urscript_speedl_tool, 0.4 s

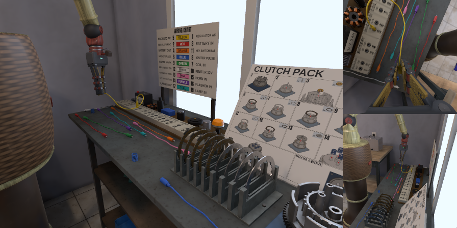R -346 200 1005, 5 99 -15, -47 -11 -88, 11. Camera 330, -1 31 95, 100 3 0

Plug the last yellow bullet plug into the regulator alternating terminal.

speedl(in_tool([-0.070, -0.100, -0.055, 0.19, 1.28, -0.68]), a=5)
rq_move(255)
